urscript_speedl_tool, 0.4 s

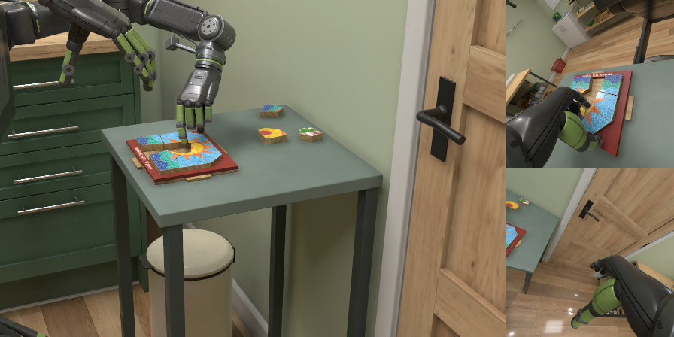R -205 335 1040, 0 100 0, 99 0 10, 96, tips 15 -12 123, 21 106 124, 4 106 125, -13 107 122, -28 104 102. L -119 604 1507, 3 100 -2, 38 1 93, 40, tips 15 -9 124, 15 -85 125, 7 -44 69, -10 -41 61, -22 -40 55. Base. Camera 635, 1 41 91, 100 -2 0

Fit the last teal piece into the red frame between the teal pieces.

speedl(in_tool([-0.001, 0.000, 0.000, 0.00, 0.00, 0.00]), a=5) # right
rq_move(0) # right
set_thumb([0.000, 0.000, 0.000]) # right
set_index([0.000, 0.000, 0.000]) # right
set_middle([0.000, 0.000, 0.000]) # right
set_ring([0.000, 0.000, 0.000]) # right
set_little([0.000, 0.000, 0.000]) # right
speedl(in_tool([-0.042, 0.127, -0.081, -0.01, 0.01, -0.79]), a=5) # left
rq_move(144) # left
set_thumb([0.000, -0.003, 0.001]) # left
set_index([0.000, 0.003, 0.000]) # left
set_middle([0.000, 0.000, 0.007]) # left
set_ring([0.000, 0.000, 0.006]) # left
set_little([0.002, 0.002, 0.006]) # left
set_base([0.000, 0.000, 0.000])
